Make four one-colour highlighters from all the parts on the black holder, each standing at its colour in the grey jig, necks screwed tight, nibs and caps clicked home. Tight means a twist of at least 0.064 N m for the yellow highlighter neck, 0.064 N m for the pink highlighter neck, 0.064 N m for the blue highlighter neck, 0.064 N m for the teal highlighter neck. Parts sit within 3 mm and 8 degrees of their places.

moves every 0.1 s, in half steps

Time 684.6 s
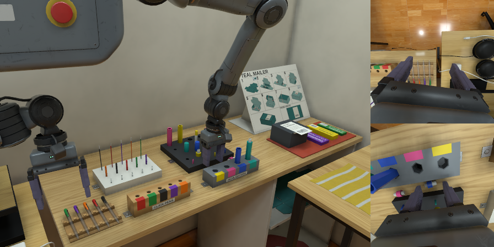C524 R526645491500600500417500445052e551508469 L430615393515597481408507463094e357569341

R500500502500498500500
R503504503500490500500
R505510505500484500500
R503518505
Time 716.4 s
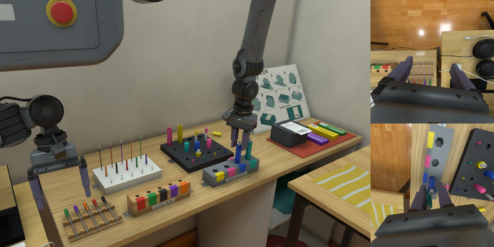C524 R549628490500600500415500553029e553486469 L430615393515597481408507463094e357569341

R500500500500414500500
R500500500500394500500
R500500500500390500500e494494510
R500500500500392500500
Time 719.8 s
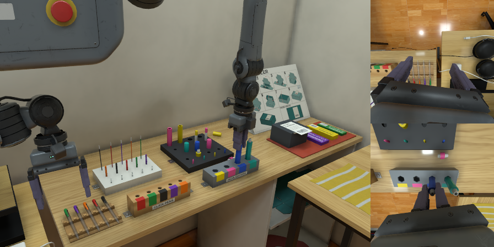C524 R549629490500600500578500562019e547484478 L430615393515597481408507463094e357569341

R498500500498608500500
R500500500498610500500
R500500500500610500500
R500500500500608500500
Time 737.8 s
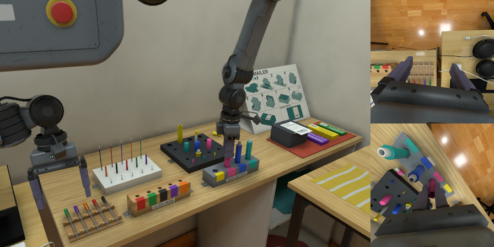C524 R538633483501600500506500400018e554491467 L430615393515597481408507463094e357569341

R500512500
R500510500
R500510500
R500510500
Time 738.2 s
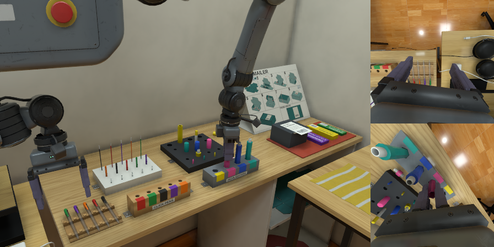C524 R538636483501600500506500400018e554493467 L430615393515597481408507463094e357569341

hold
hold
R500500500500500500512
hold
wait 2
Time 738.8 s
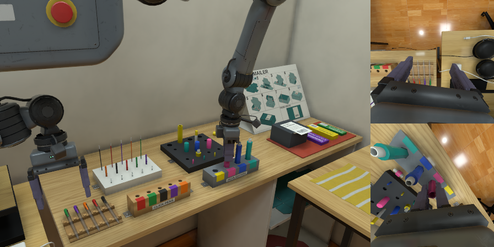C524 R538636483501600500506500400021e554494467 L430615393515597481408507463094e357569341

hold
hold
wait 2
R500480500500500500522
R500456500
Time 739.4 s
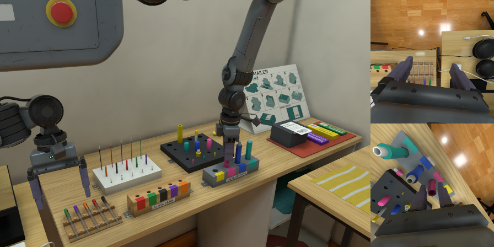C524 R538633483501600500506500400030e554492467 L430615393515597481408507463094e357569341

R502442501
R503440505500502500500e502446483
R511448528500518502500e501458485
R522460557500536502500
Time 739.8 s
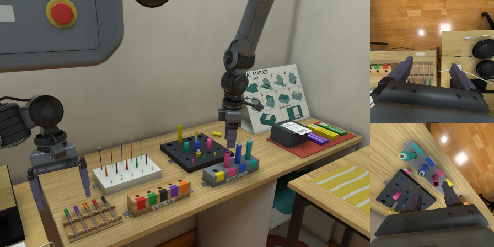C524 R540621487501600500497500400052e554481464 L430615393515597481408507463094e357569341

R533480580500542500500
R536504592500546500500
R530540581500550502500
R523572560500552502500
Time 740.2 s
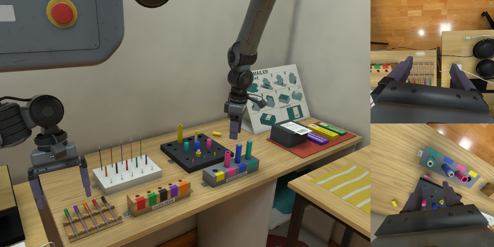C524 R547625505500600500461500408052e554488466 L430615394515597481408507463094e357569341

R512594534500550500500
R505598513500542500500
R500580500500530500500
R501554498501520498500
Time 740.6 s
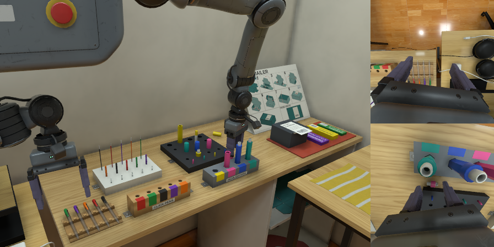C524 R548644508499600499436499423052e551508470 L430615393515597481408507463094e357569341

R502528500501510498500
R500508500500504500500
hold
hold
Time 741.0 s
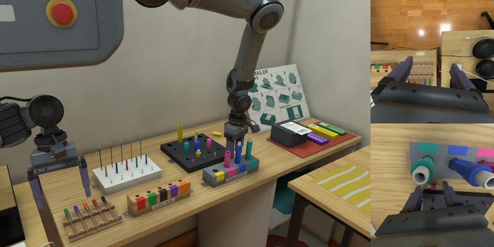C524 R548646508500600500434500425052e550511470 L430615393515597481408507463094e357569341

R500516500
R500530500502498500500
R500536500
R502534500
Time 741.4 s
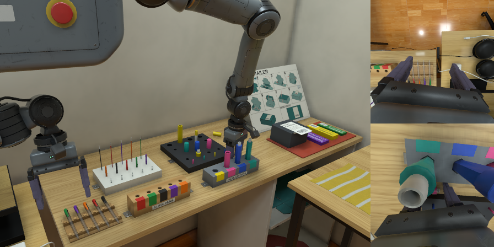C524 R548651508500600500435500424052e548516471 L430615393515597481408507463094e357569341

R500522500
R500510500
hold
R500502500
R500500500500500500464
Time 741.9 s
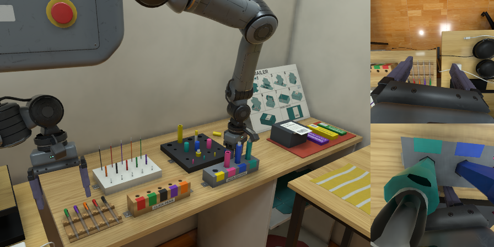C524 R548654508500600501435500424052e547519471 L430615393515597481408507463094e357569341

hold
R500500500
hold
hold
hold
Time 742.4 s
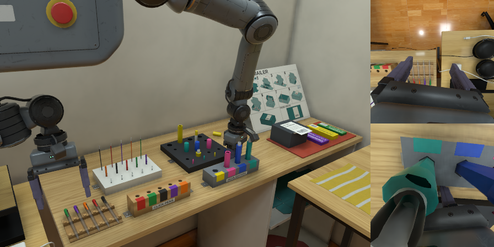C524 R548654508500600501435500424038e547519471 L430615393515597481408507463094e357569341

hold
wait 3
R500496500
R503492503
R519490512
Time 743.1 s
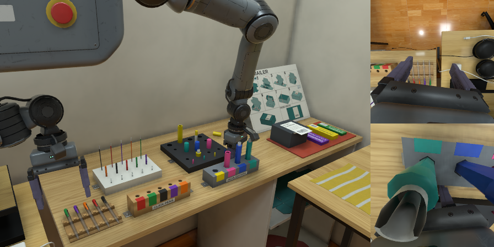C524 R548654508500600501435500424034e548518471 L430615393515597481408507463094e357569341

R534492523
R542498529
R537504526500498498500
R522508515
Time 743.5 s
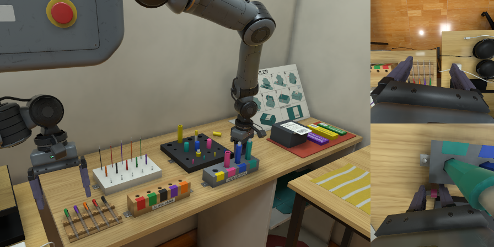C524 R556653514500600500435500424034e546521472 L430615393515597481408507463094e357569341

R509510504
R502506500500500500500
hold
hold
R500500500500500500513
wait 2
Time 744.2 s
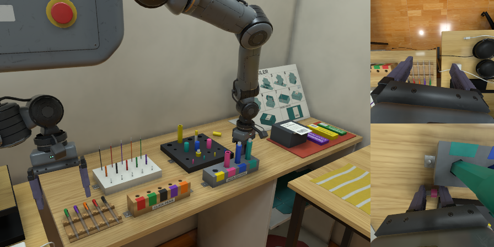C524 R558654514500600500435500424034e545523472 L430615393515597481408507463094e357569341

hold
hold
hold
hold
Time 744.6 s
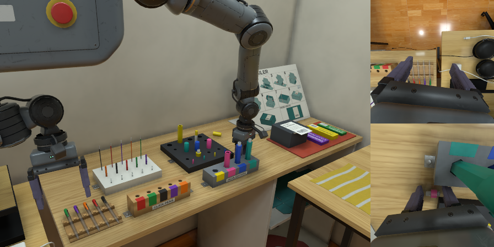C524 R558654514500600500435500424047e545523472 L430615393515597481408507463094e357569341

hold
R500482500500500500490
R500464500
R502452501
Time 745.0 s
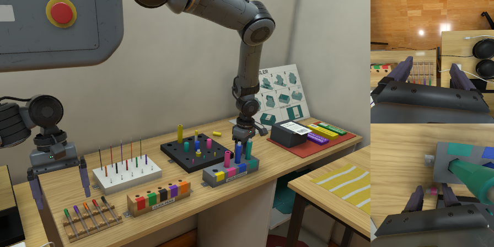C524 R557652514500600500435500424047e547519472 L430615393515597481408507463094e357569341

R500452500500506500500
R500468500498534500500
R500488502499564502500
R497500503500580502500
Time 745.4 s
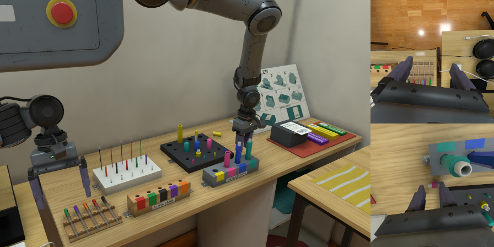C524 R558643515500600500418500443037e549513471 L430615393515597481408507463094e357569341

R497500503500586500500
R497502505500588500500
R499504506500588500500
R497506505500588500500
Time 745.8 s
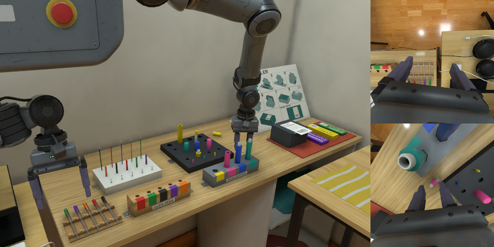C524 R557644516500600500400500506037e549514471 L430615393515597481408507463094e357569341

R497504507500588500500
R499506504500588500500e495506503
R499506504500582500500
R499504502500566500500
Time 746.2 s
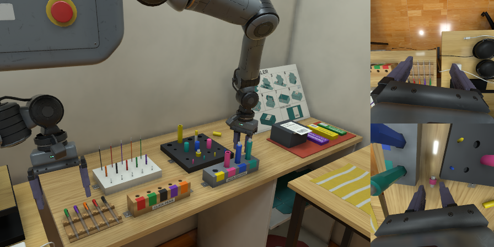C524 R556645517500600500424500565037e548516471 L430615393515597481408507463094e357569341

R500504500500546500500
R500502500500524500500
hold
R500500500
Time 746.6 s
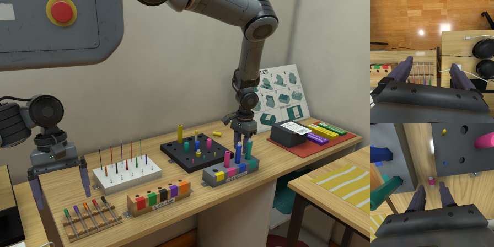C524 R556646517500600500441500581037e548517471 L430615393515597481408507463094e357569341

hold
R500502500
R500516500
R500530502
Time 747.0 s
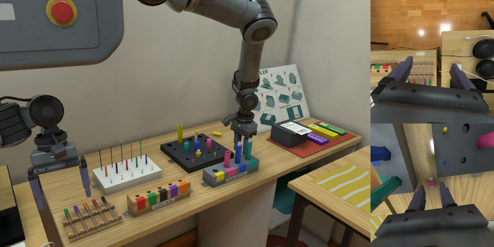C524 R557648517500600500441500580037e547518471 L430615393515597481408507463094e357569341

R500536500
R500534500
R500524500502500500500
R500512500
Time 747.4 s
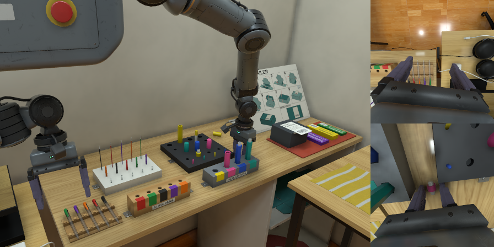C524 R556654517500600500440500580037e544525471 L430615393515597481408507463094e357569341

hold
hold
R500498502500500500475
hold
R500500500
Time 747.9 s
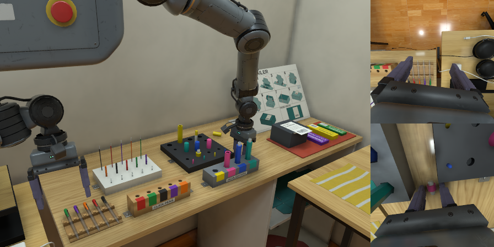C524 R557654517500600500440500580029e544526471 L430615393515597481408507463094e357569341

hold
hold
hold
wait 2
R500470500500500500490
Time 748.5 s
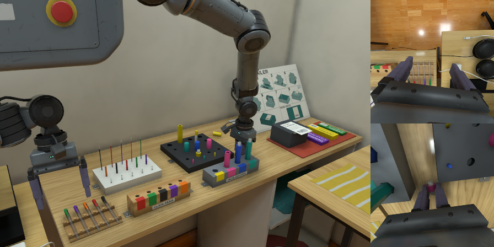C524 R556654517500600500440500580019e544526471 L430615393515597481408507463094e357569341

R500438502502498500500
R503424505519484502500
R497424505539470507500
R488426495547464507500
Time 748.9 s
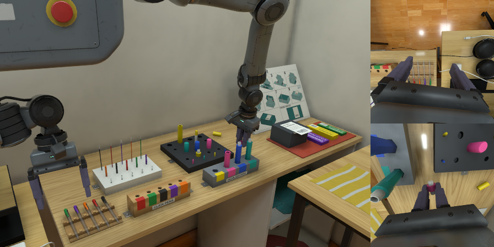C524 R557637518497598519429484569019e552506468 L430615393515597481408507463094e357569341

R483430488550464505500
R476436477554464502500
R473442463557462499500
R470450450560464494500
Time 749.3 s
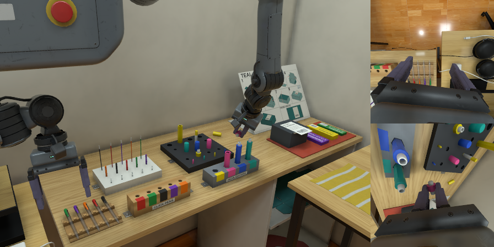C524 R551624512487583554414463536019e553491468 L430615393515597481408507463094e357569341

R467456440561468490500
R463462433560472486500
R465468430558476484500
R477478448544484487500
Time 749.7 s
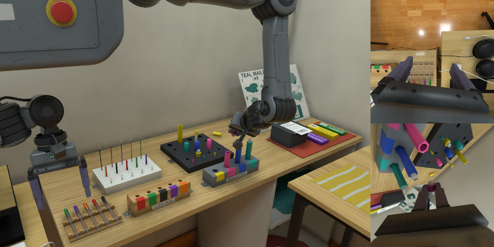C524 R544616497480557580407464502019e555504462 L430615393515597481408507463094e357569341

R487490470527490492500
R489498486517494494500
R489500488515496494500e506528464
R492500485513496495500e510520455
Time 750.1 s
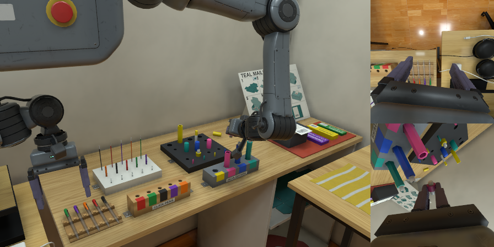C524 R541615494479546586405469494019e556513455 L430615394515597481408507463094e357569341

R496498482513496495500e509516451
R495494487513496495500e507516451
R495496487513496495500e505520452
R495498487515496494500e503524450
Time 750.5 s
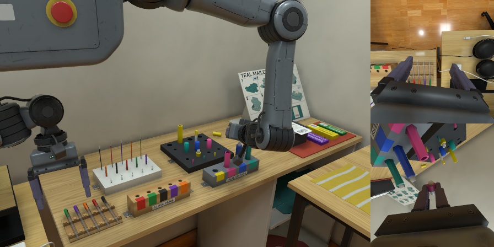C524 R540614491478538590404474488019e558517444 L430615393515597481408507463094e357569341

R490504482528494489500e493554409
R483512473545492483500e471590367
R487524470549494480500e441614362
R491532481547496481500e410626388
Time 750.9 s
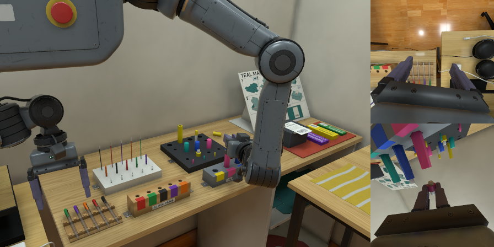C524 R538617486476510597403492477019e551534420 L430615393515597481408507463094e357569341

R494534491535498483500e402614423
R494530493517500492500e433568460
R499518496e472526486
hold
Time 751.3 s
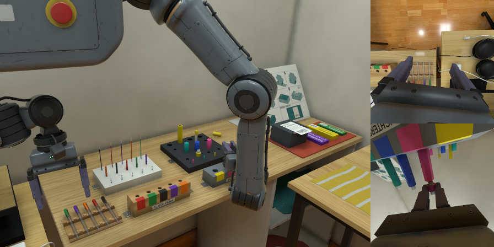C524 R537622485476500597403500476019e536551409 L430615393515597481408507463094e357569341

hold
hold
hold
R500502498
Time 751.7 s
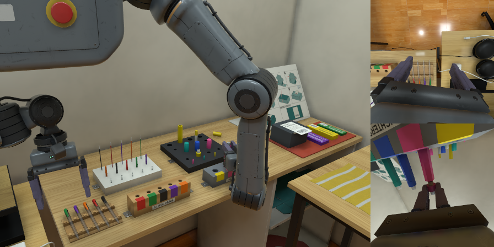C524 R537622485476500597403500476019e536551409 L430615393515597481408507463094e357569341

R500504498
R498506500e492504494
R500510500498500500500e492506492
R500510498e490508494
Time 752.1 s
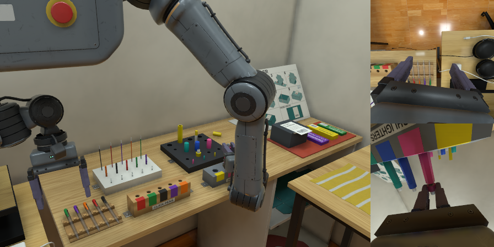C524 R537624485476501597403500476019e535552408 L430615393515597481408507463094e357569341

R500506500e493506497
Re498502499
hold
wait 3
R500500500500500500500
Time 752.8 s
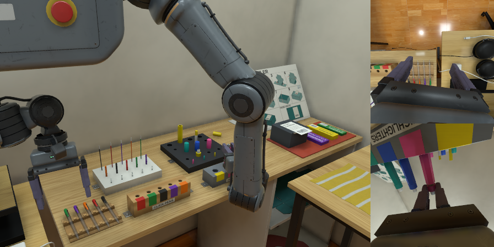C524 R537624485476500597403500476019e534552408 L430615393515597481408507463094e357569341

hold
hold
hold
R498500500500500500514
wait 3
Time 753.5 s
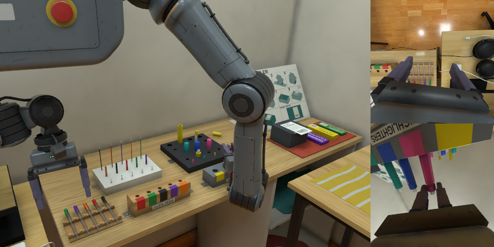C524 R537624485476500597403500476031e534552408 L430615393515597481408507463094e357569341

R500500500
hold
hold
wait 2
R500480500
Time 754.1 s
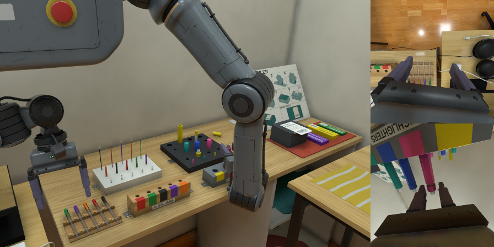C524 R537624485476500597403500476033e534552408 L430615393515597481408507463094e357569341

R500460500e539452484
R504448499e543438475
R501446498499498494500e542434476
R498464500496496464500e549426499
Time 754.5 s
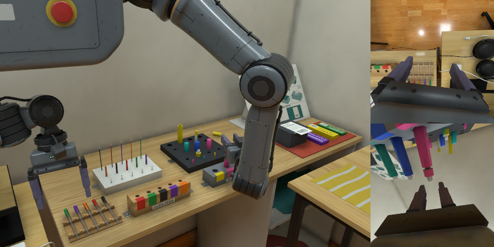C524 R537614484476501597403502476033e543540404 L430615393515597481408507463094e357569341

R500486502492494432500
R500498502490490414500
R498500500490484406500e554424580
R498502499488478404500e547430618
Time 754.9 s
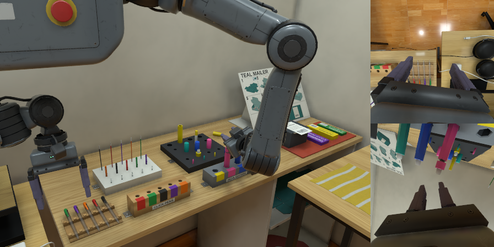C524 R537612485476523594423554467033e555523415 L430615393515597481408507463094e357569341

R500500500488472406500e532436636
R500500502489466408500e515444632
R499504502488460413500e499452628
R499504502486454415500e486456625
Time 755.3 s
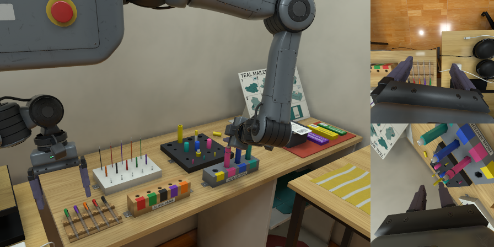C524 R537613484478545586476583450033e559510444 L430615393515597481408507463094e357569341

R501504504486450417500
R501504504485444421500
R500508502484440424500e477444575
R501508504483436428500e474442564 Le500500500
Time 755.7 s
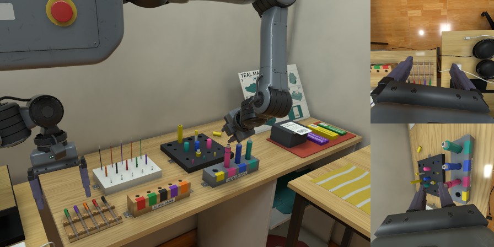C524 R537614485482570570556565449033e554498465 L430615393515597481408507463094e357568341

R499510502482432432500
R500508502480424435500
R502510500478422442500
R500512498477420448500e468448540
